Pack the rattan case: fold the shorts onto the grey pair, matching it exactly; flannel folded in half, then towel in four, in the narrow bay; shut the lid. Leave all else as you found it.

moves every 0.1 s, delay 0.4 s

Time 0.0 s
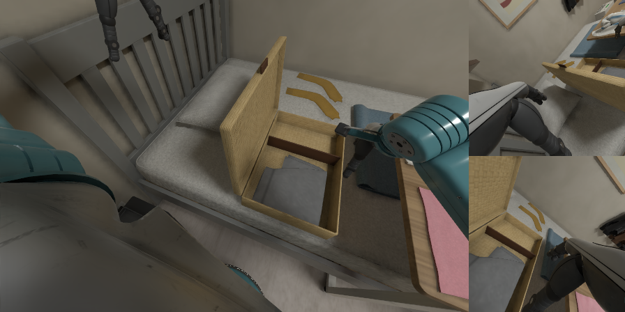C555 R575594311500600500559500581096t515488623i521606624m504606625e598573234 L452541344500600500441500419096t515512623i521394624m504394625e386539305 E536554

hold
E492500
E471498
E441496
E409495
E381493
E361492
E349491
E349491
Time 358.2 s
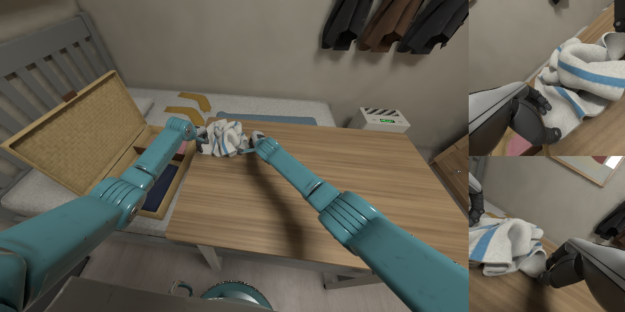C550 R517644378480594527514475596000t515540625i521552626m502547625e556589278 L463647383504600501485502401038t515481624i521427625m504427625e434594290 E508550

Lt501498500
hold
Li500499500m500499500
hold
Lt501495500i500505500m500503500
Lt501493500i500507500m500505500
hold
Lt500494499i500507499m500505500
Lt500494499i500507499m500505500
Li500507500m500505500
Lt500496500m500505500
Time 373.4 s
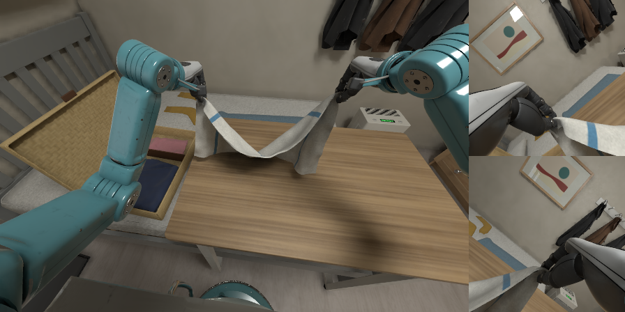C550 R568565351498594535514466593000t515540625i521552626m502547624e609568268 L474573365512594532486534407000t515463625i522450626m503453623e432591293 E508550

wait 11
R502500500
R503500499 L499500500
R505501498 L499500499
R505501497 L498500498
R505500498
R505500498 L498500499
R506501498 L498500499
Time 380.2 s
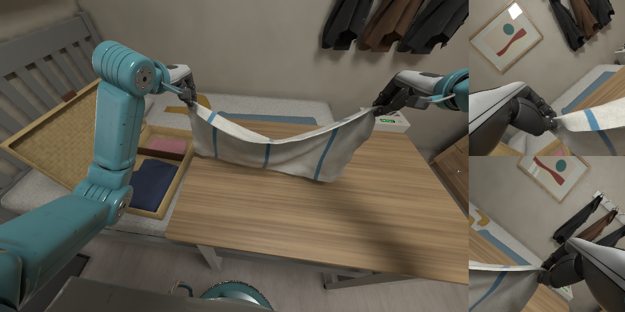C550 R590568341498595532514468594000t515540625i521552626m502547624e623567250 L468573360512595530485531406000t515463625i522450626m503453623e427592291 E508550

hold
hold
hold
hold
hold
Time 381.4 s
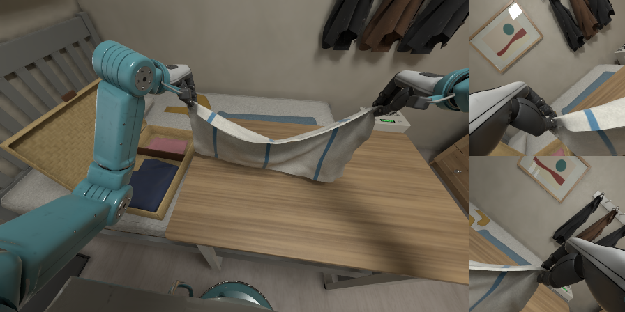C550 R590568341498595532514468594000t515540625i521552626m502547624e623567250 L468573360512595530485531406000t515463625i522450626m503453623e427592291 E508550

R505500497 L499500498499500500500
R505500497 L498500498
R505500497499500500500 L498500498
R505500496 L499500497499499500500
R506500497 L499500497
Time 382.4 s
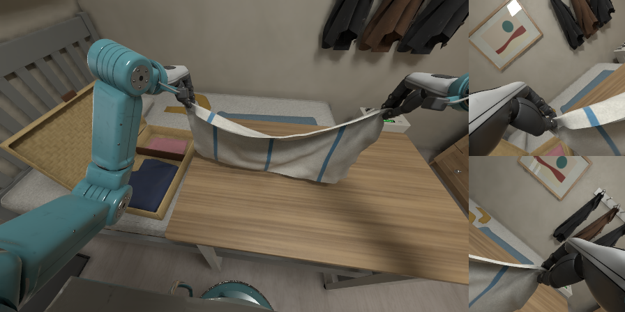C550 R594569338498595530514471595000t515540625i521552626m502547624e625566246 L466573358511596527486529405000t515463625i522450626m503453623e427592291 E508550

R505500497499500501500 L499500498499500500500
R505500497499500501500 L498500497
R505500497
R506500497499501500500 L498500498
R505500497 L498500498499500501500
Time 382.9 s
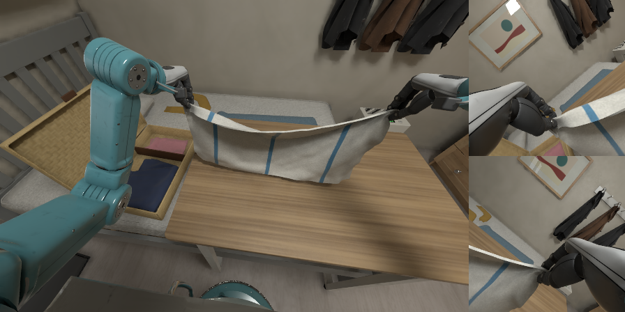C550 R597568336498596528514472595000t515540625i521552626m502547624e626565244 L466573357511596526486528405000t515463625i522450626m503453623e426592291 E508550

R504499497499500500500 L499500498
R503499498 L500500498499500500500
R503500499
hold
hold
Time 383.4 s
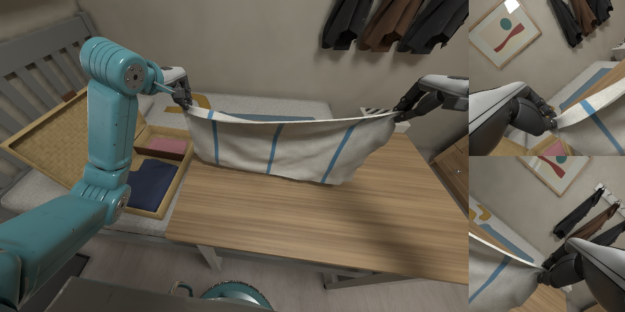C550 R600568335497596527515474595000t515540625i521552626m502547624e627564242 L465573355510596525486526405000t515463625i522450626m503453623e426592291 E508550

hold
hold
hold
hold
hold
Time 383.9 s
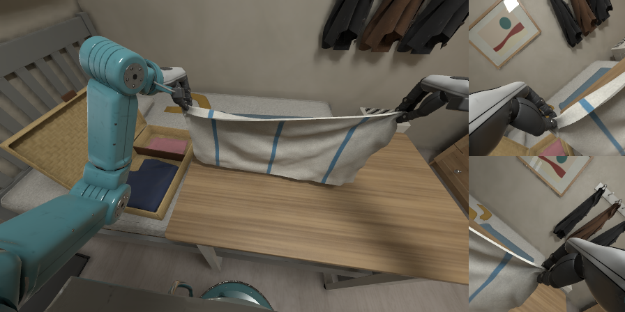C550 R600568334497596526515474596000t515540625i521552626m502547624e627563241 L465574355511596524486525404000t515463625i522450626m503453623e426592291 E508550

L499499500
hold
hold
Li495527485
hold
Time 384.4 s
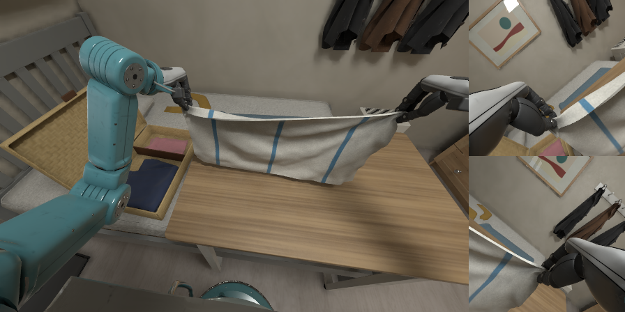C550 R600568334497596526515474596000t515540625i521552626m502547624e627563241 L465574355511596524486525404000t515463625i522450626m503453623e426592291 E508550

hold
hold
hold
hold
hold
hold
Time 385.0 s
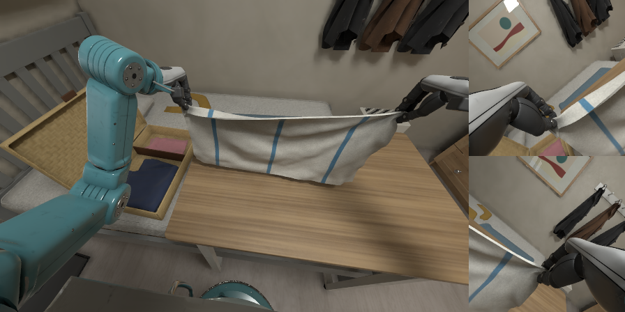C550 R600568334497596526515474596000t515540625i521552626m502547624e627563241 L465573355511596524486526404000t515463625i522450626m503453623e426592291 E508550

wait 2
R500500496 L500500497
R499500492 L499500493501500500500
R499500488501500500500e506493485 L498500489502500500500
R499500486502500500500 L497501486502500500500
R500501482503500500500 L497502482503500499500
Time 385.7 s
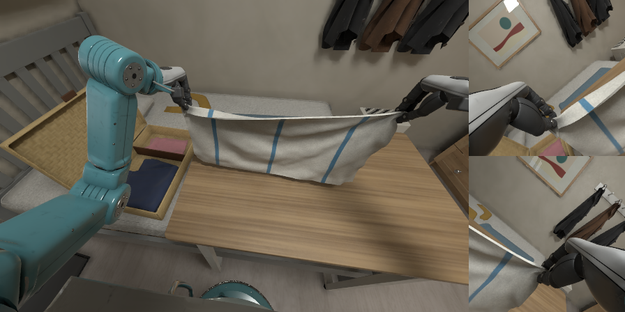C550 R600568334497596526515474596000t515540625i521552626m502547624e627563241 L465573355511596524486525404000t515463625i522450626m503453623e426592291 E508550

R499504481504500500500 L497503481504501499500
R499508483504500499500 L498507484504501499500
R499512489504499499500 L498512489503500500500
R500516498501499500500 L499517498
R501518505499500501500 L501518506499500500500
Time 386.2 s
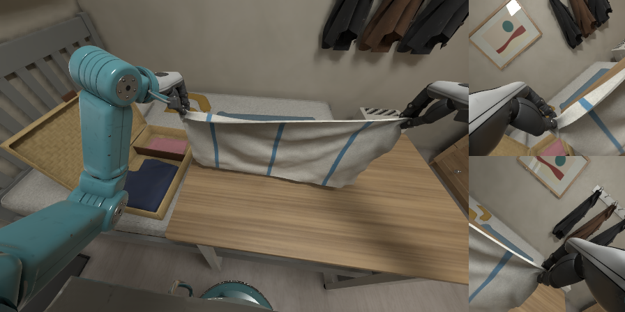C550 R600569328498596529515472595000t515540625i521552626m502547624e630560233 L464574349511596527486529405000t515463625i522450626m503453623e424595287 E508550

R502517512498500501500 L502517512498500500500
R503515515498500500500 L502515515498500500500
R503513516498500500500 L502513516498500500500
R502512517498500500500 L503512517498500501500
R502511518498500500500 L503511518498500501500
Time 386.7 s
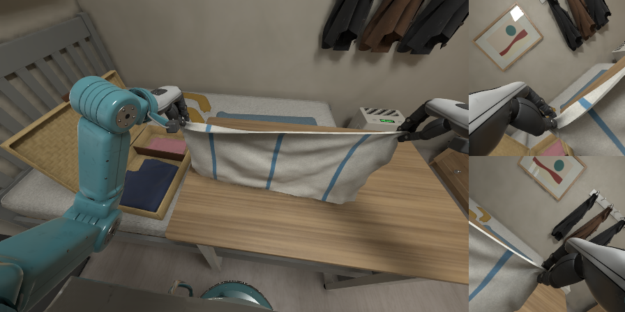C550 R600575325498594533514468594000t515540625i521552626m502547624e632557224 L463580346512594531486533407000t515463625i522450626m503453623e421601279 E508550

R503511518498500500500 L503512518498500500500
R503512517 L502511517
R502512516 L503512516
R502512516499500500500 L503512516500500500500
R503512516 L503512516
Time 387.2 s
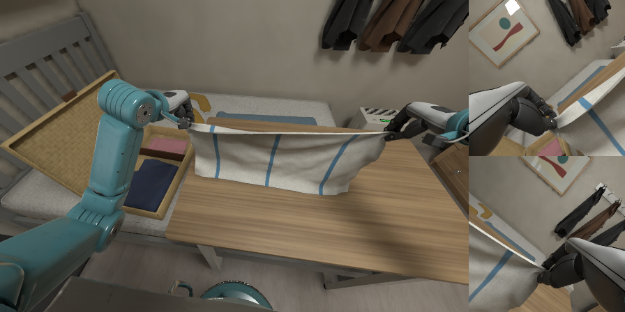C550 R601583333498596529514472595000t515540625i521552626m502547624e629566233 L465587354511596527485528405000t515463625i522450626m503453623e423601280 E508550

R503513516 L502512517499500500500
R503512516 L502513517
R502512517 L502512516
R502513516 L502512516
R503513516500501501500 L502513516
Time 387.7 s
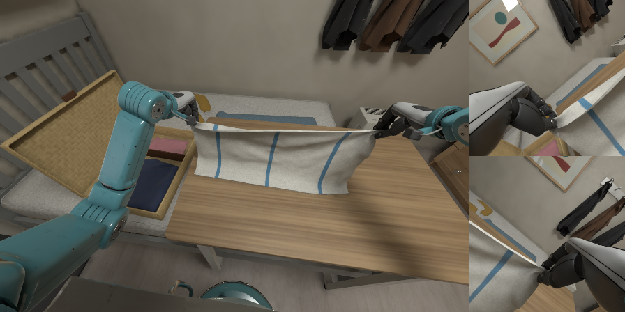C550 R603589342497596527514474596000t515540625i521552626m502547624e625571240 L466594363511596526486527405000t515463625i522450626m503453623e425600281 E508550

R503513516 L503513516
R503513516500500500500 L503513515
R502513516 L502513515500500500500
R502513515 L502513514
R502513515 L502513514
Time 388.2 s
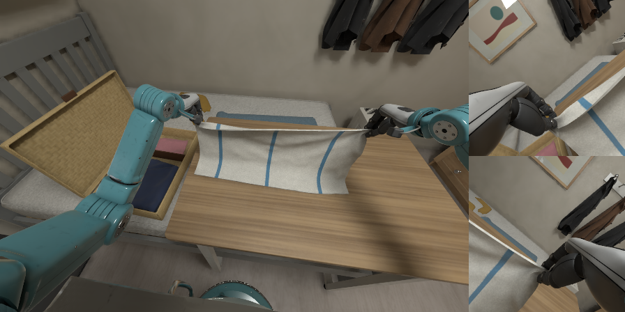C550 R604596350497596527515474595000t515540625i521552626m502547624e621575246 L467601371511596525486526405000t515463625i522450626m503453623e427599283 E508550

R503513516 L502513514
R503513516 L502513515
R502514515 L502513514
R502514515 L502513513
R503514515 L502513513
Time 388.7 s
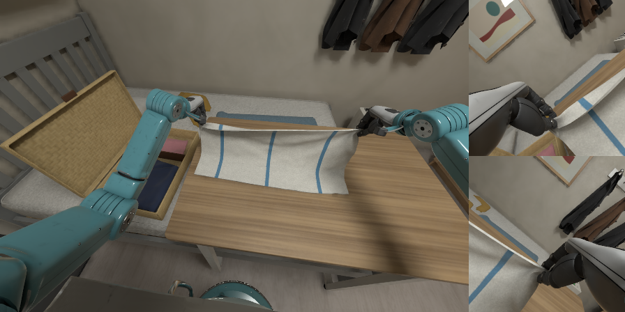C550 R605603358497596526514474596000t515540625i521552626m502547624e616578252 L469608379511596524486526404000t515463625i522450626m503453623e429598286 E508550

R503514515 L502513514
R502514515 L502513513
R502514515 L502512512e499493507
R502515514 L502513512501500500500e495491508
R502515515 L501514512
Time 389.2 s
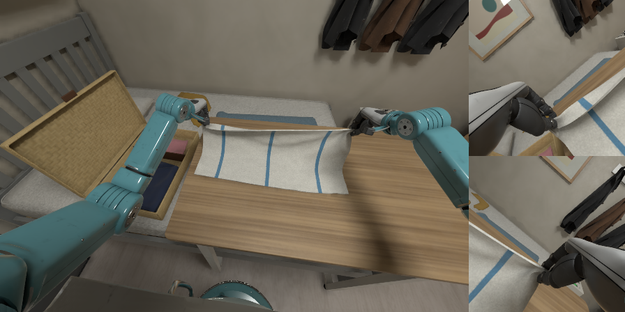C550 R607610367497596526515474596000t515540625i521552626m502547624e611579259 L470614386511596524486526404000t515463625i522450626m503453623e432596288 E508550

R502515514501500499500 L501513511
R503514514 L502512511501500500500
R503513512501500500500 L502511510
R502512511 L502511509
R501510508 L501508507
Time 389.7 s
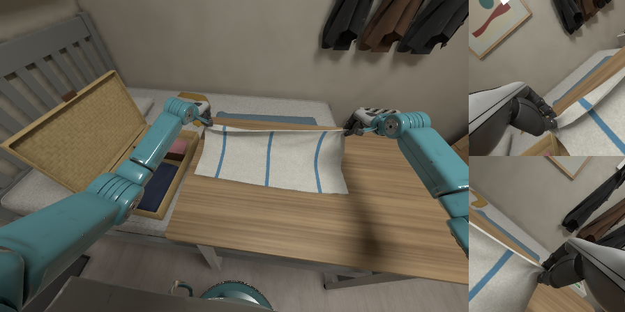C550 R608618374497596526514474596000t515540625i521552626m502547624e604579266 L471621393511596525486526405000t515463625i522450626m503453623e433592292 E508550

R501505506 L501505504
R500503503 L500502502
hold
R500500500
hold
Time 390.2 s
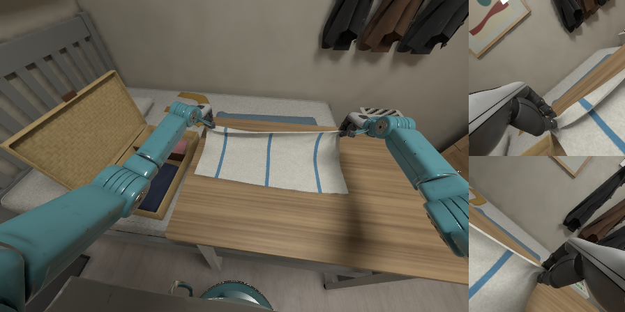C550 R609624380497596527514473595000t515540625i521552626m502547624e598577273 L472627398511596526486527405000t515463625i522450626m503453623e437589295 E508550

hold
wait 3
R500498498501500500500 L499499498
R499497495 L499499495
R499496491501501500500 L499498493
R498495488501501500500 L498498491
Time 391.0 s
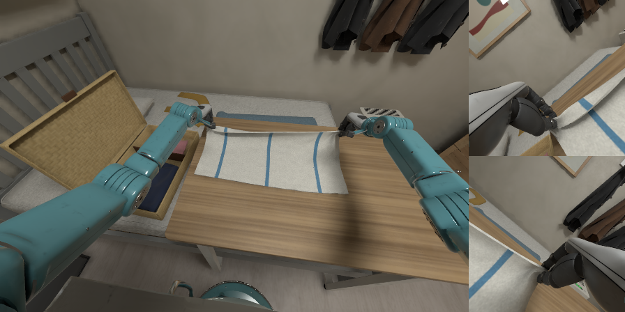C550 R609625381497596528514473595000t515540625i521552626m502547624e597577274 L472628398511596526486527405000t515463625i522450626m503453623e437588295 E508550

R497494486502500500500 L498498489500500501500
R496494484 L498498487
R497495482502500500500 L498498486499500501500
R497496481 L497499485
R496499481502500500500e513506479 L498499486499500501500
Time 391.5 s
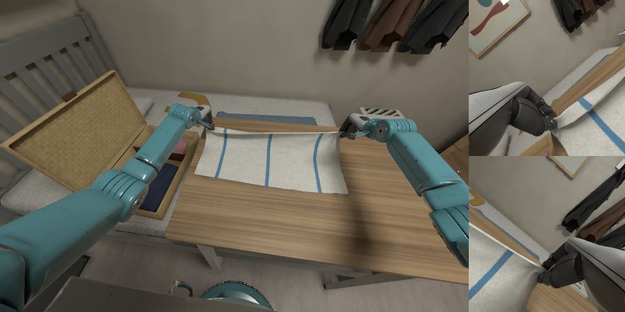C550 R608623377498596530515471595000t515540625i521552626m502547624e600580269 L471627395511596526486527405000t515463625i522450626m503453623e435591293 E508550

R496500481502500500500 L498500486498500501500
R497500482502500500500 L498500487
R498500482502500499500 L498501487498500500500
R497500482503500499500 L498501487498500500500
R497501481503500500500 L498501487498500500500
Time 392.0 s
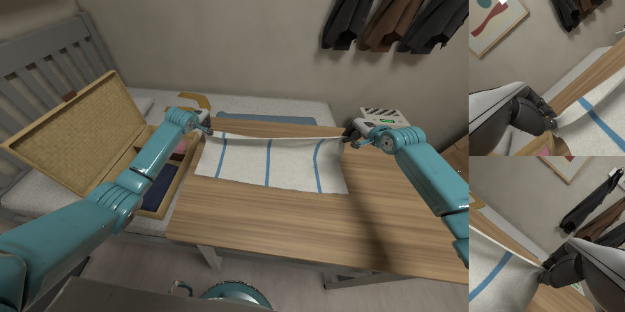C550 R606621368498594533515468593000t515540625i521552626m502547624e607584258 L470626388509596525485526405000t515463625i522450626m503453623e432596288 E508550

R497501481 L498501486498500500500
R497501481502499500500 L498501486498500500500
R497502482503499500500 L498502486498500501500
R497505482503500499500 L498503486498500501500
R498507483503500499500 L498505486497500500500
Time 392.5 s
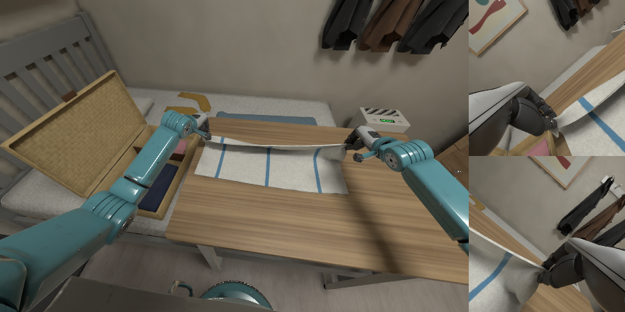C550 R605621358499593537515463592000t515540625i521552626m502547624e612587247 L469627381509597522485523404000t515463625i522450626m503453623e429599284 E508550

R498509483503500500500 L498506487
R498511484503500500500 L498506488498500500500
R497511485503500500500 L498506488498500501500
R497512485502500500500 L498506489498500501500
R497512485502500500500 L498507489
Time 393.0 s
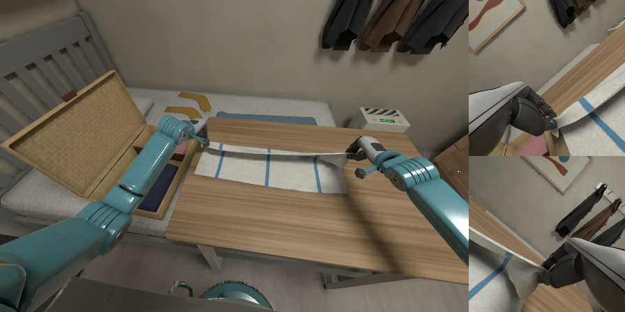C550 R603623349500591542514458590000t515540625i521552626m502547624e614590237 L468628373508598518485519403000t515463625i522450626m503453623e426602279 E508550

R498512485502500499500 L498507489498500500500
R498511485503500499500 L498508489497500500500
R498512486 L498509490497500500500
R498513486502500500500 L499509490498500501500
R498512488502500500500 L499509491498500501500
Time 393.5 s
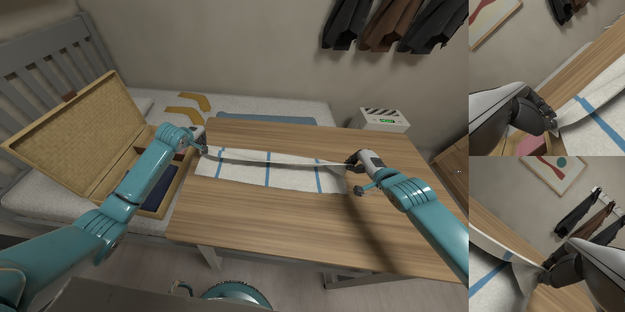C550 R602629341500589546514454588000t515540625i521552626m502547624e612594227 L467632367507599515485516402000t515463625i522450626m503453623e424604275 E508550

R499511489502500500500 L499508493
R498508492 L499507495498500500500
R499505495501500500500 L499504497
R500503498 L500502499
hold
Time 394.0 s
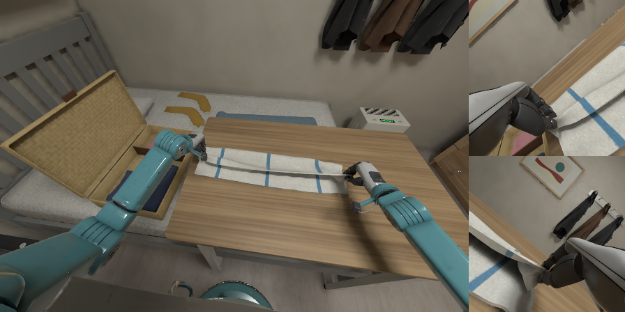C550 R601635334501587550513451586000t515540625i521552626m502547624e609598219 L466636362507599511485512402000t515463625i522450626m503453623e423606272 E508550

hold
hold
hold
hold
hold
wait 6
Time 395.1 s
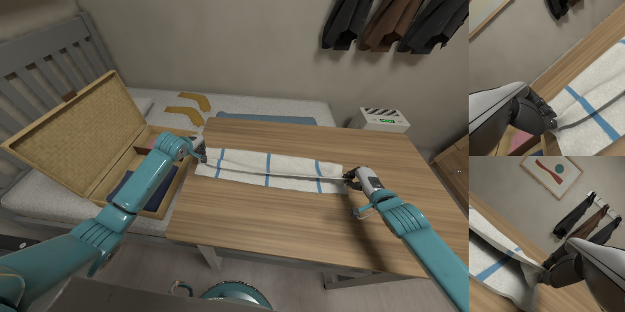C550 R601637333501586551513450585000t515540625i521552626m502547624e607599216 L466638361507599510485511402000t515463625i522450626m503453623e423607271 E508550

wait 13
R500497501 L500499500
R500494503 L500498500
R500490505499500500500 L500496501
R501487506498500500500 L500496503501500500500
R501484509498500500500 L501495504
R501482511498500500500 L501494504501501500500
R502483513497500500500 L501494504501501500500
R502485514497500500500 L501494506501500500500
R503489517497500500500e508489521 L502495507501500499500
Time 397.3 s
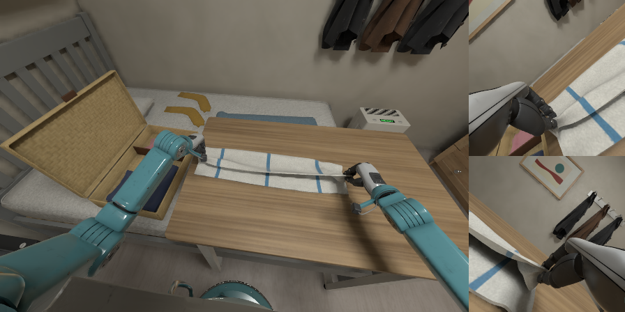C550 R601634334501587549513451586000t515540625i521552626m502547624e609598218 L466636361507599510485511402000t515463625i522450626m503453623e423606271 E508550

R503492519497500501500 L502495508502500499500
R503495520497500501500 L502496509
R503498521497500500500 L502496510501500500500
R503499521498500500500 L502497510501500500500
R503499521498500501500 L502498510502500500500
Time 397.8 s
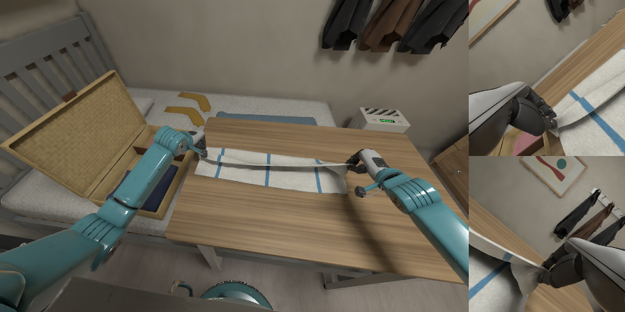C550 R602626341501589545513455588000t515540625i521552626m502547624e614593227 L467633364507599512485513402000t515463625i522450626m503453623e423605273 E508550

R503499520498500501500 L502498510
R504499521498500500500 L502498511501500500500
R503499521498500500500 L502499510501500500500
R503500521 L502499509
R503502520 L501500508502500500500
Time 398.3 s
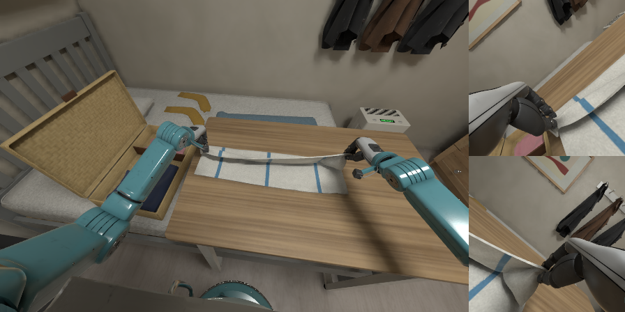C550 R603625352499591541514460590000t515540625i521552626m502547624e613590239 L468632369508599515485516402000t515463625i522450626m503453623e425604276 E508550

R503505520500500500500 L501501508
R503507519 L501502508
R503509518 L501502508501500499500
R503511517 L501503506
R502512516 L501503505501500500500
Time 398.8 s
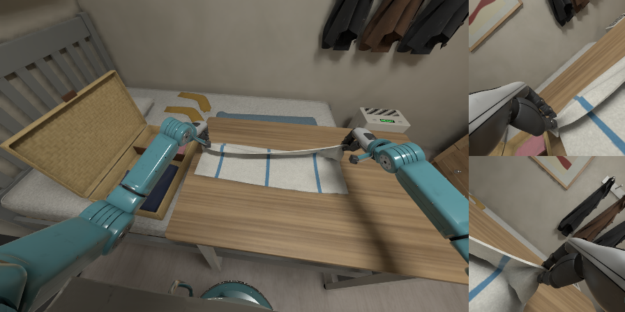C550 R605625363499592538514462592000t515540625i521552626m502547624e610588250 L469631374508598517485518403000t515463625i522450626m503453623e427602280 E508550

R502511515 L501503505501500500500
R502510512 L502503505
R501508509 L501503503501500500500
R501506506
L500501501
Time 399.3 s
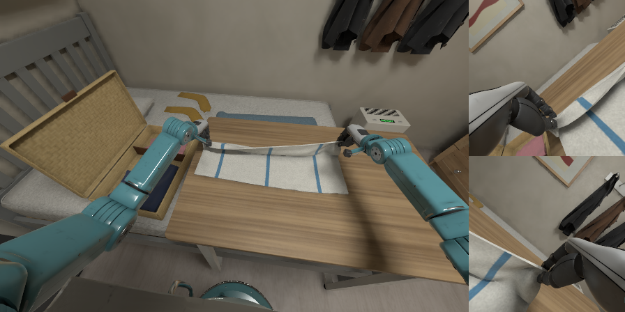C550 R606630372499592538514463592000t515540625i521552626m502547624e604586260 L469632378508598518485520403000t515463625i522450626m503453623e429601281 E508550

R500501501 L500500501
hold
hold
hold
hold
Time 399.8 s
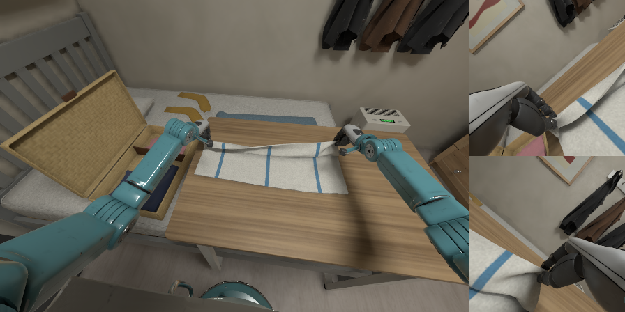C550 R607633376499592538514462592000t515540625i521552626m502547624e600585265 L469634380508598520485521403000t515463625i522450626m503453623e430601282 E508550

hold
R500500497 L499500498
R500499494501500500500 L499500497
R499498490502500500500 L499500496499500500500
R499498488503500500500 L499500494
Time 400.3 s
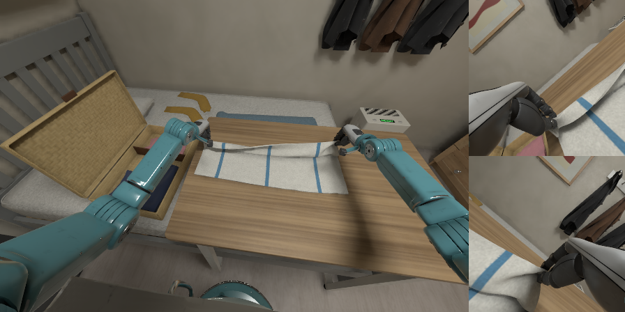C550 R607633376499592538514462592000t515540625i521552626m502547624e600585265 L470634380508598520485521403000t515463625i522450626m503453623e430601282 E508550

R498498485503500499500 L499500493499500500500e494501497
R498498483504500499500 L498500492499500500500
R497499481504500500500 L498500491498500500500
R498500481504500500500 L498500491
R498500482504500500500 L498500492498500500500
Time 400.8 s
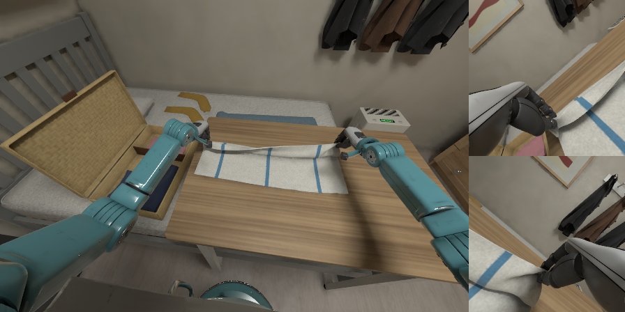C550 R606633372499591541514459590000t515540625i521552626m502547624e602587260 L469634378508598519485520403000t515463625i522450626m503453623e429601281 E508550

R497501482504500500500 L498501492
R497503482503500499500 L498501491499500501500
R498505482503500499500 L498501491499500501500
R498505483503500500500 L498501492
R498506483503500500500 L499502492498500500500
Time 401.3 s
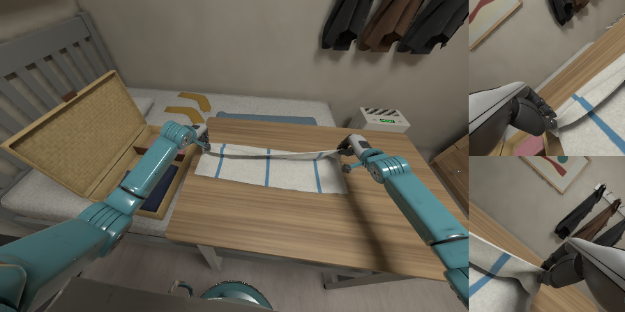C550 R605632363500588547514453587000t515540625i521552626m502546624e605594248 L468634373508598516485517403000t515463625i522450626m503453623e426602279 E508550

R498506483503500499500 L498502492
R497507483503500499500 L498502492
R497506483m503490494 L498502492499500500500
R497506483502500500500 L499502492498500500500
R497505483503500500500 L499501492498500500500
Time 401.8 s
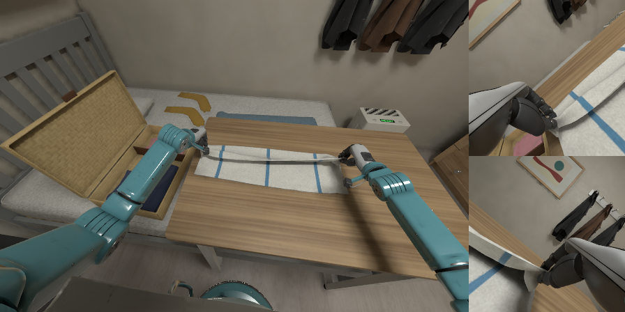C550 R604635354501585552513448585000t515540625i521552626m502546624e604599237 L467634369508599514485515402000t515463625i522450626m503453623e425604276 E508550

R497506483 L499502492498500501500
R498505483502500500500 L499502492498500501500
R498505483502500500500 L499502492497500501500
R497505482502500499500 L499502491497500500500
R496504482502500499500 L499502491498500500500
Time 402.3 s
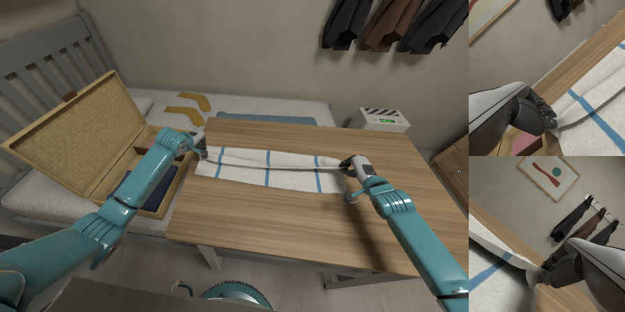C550 R602637345502583556513444582000t515540625i522552626m503547624e602603227 L466635364507599512485513402000t515463625i522450626m503453623e423605273 E508550

R497503482 L498503491498500500500
R498503483 L498503490498500500500
R498503485 L499503490498500500500
R498502486 L499503491498500501500
R498501490 L499502494
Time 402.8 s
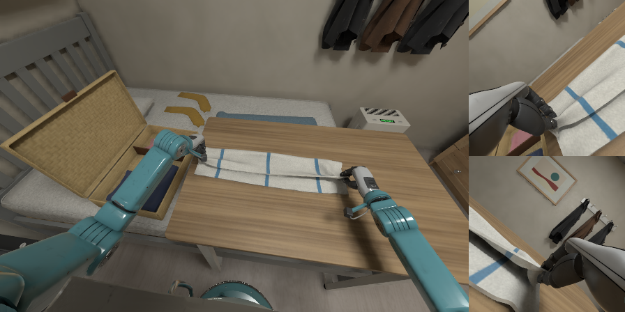C550 R601639336502581559512441580000t515540625i522552626m503547624e599606218 L466636360507599508485509402000t515463625i522450626m503453623e422606271 E508550

R499501493 L499502496499500500500
hold
R500500499 L500500499
hold
hold
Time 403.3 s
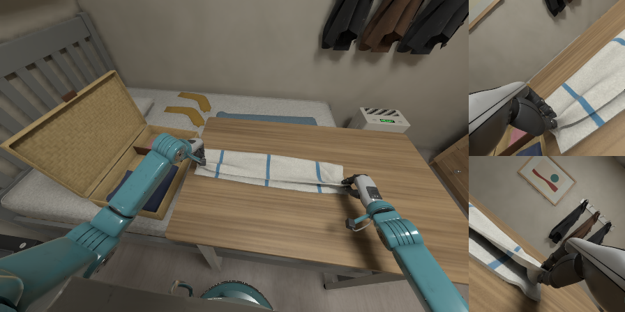C550 R600640329503581559512441580000t515540625i522552626m503547624e597606210 L465638355506600505485506401000t515463625i522450626m503453623e421607269 E508550

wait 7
L500501500
R500500499 L500503500499500500500
R500501499501499500500 L500505500
R500502499 L500505500499500501500
R500502498501500500500 L500506500498500501500
L500506501
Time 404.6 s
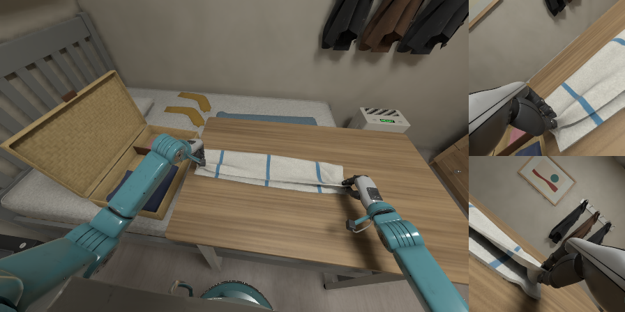C550 R600641329503581559512441580000t515540625i522552626m503547624e597606209 L465638355506600505485505401000t515463625i522450626m503453623e421607268 E508550

R499501499501500500500 L500506500499500500500
R500502499 L499506500499500500500
R500502498501500500500 L499506500498500500500
R500502498 L500506501
R500502499501500500500 L500506500498500500500
